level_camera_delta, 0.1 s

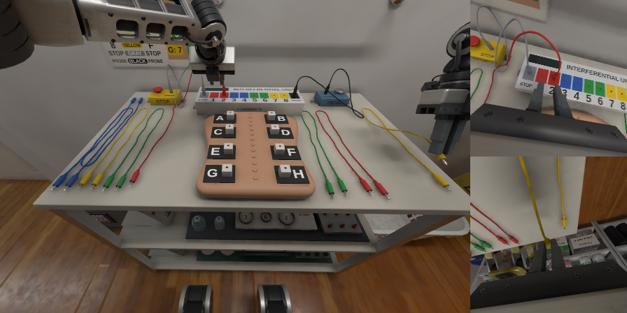R 453 258 274, -1 87 -50, 100 -1 -2, 10. L -57 216 539, -1 76 65, 100 1 0, 20. Base. Head 0 46. Camera 345, 0 72 70, 100 0 0

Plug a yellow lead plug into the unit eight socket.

R478466525518501500490 L481483468481500500500 B500500500
